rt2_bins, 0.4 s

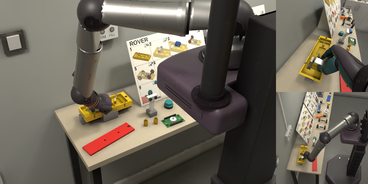R 517 207 63, 47 8 -88, 3 -100 -8, 9, tips 16 30 124, 15 63 125, 7 45 62, -10 43 56, -22 42 51. Base. Camera -474 589 884, 71 -41 -57, -51 -86 -1

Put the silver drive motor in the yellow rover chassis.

0 130 129 125 117 135 128 255 128 128 128 128 128 128 128 128 128 128 128 128 128 128 128 128 128 128
